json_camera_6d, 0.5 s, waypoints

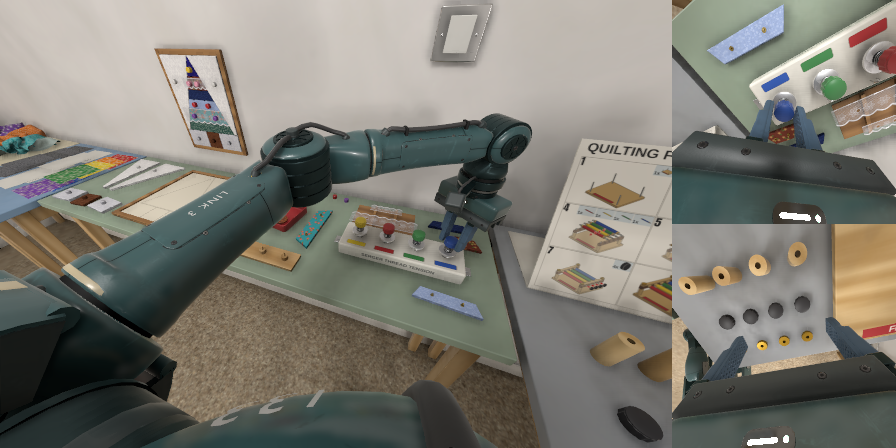R 545 196 180, 0 77 64, 94 22 -27, 110. L 244 33 470, 0 77 63, -48 -56 68, 29. Base. Head 21 40. Camera 407, 0 -77 -64
{"right": {"position": [0.545, 0.196, 0.180], "rotation": [0.352, -0.596, 0.722, 0.936, 0.224, -0.272], "gripper": 0.110}, "left": {"position": [0.244, 0.033, 0.470], "rotation": [-0.876, 0.308, -0.371, -0.482, -0.555, 0.678], "gripper": 0.029}, "base": [0.000, 0.000, 0.000], "head": [0.359, 0.690]}

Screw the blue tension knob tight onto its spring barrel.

{"right": {"position": [0.544, 0.196, 0.180], "rotation": [0.352, -0.596, 0.722, 0.936, 0.224, -0.272], "gripper": 0.110}, "left": {"position": [0.244, 0.033, 0.470], "rotation": [0.038, 0.637, -0.770, -0.999, 0.027, -0.027], "gripper": 0.034}, "base": [0.000, 0.000, 0.000], "head": [0.359, 0.689]}
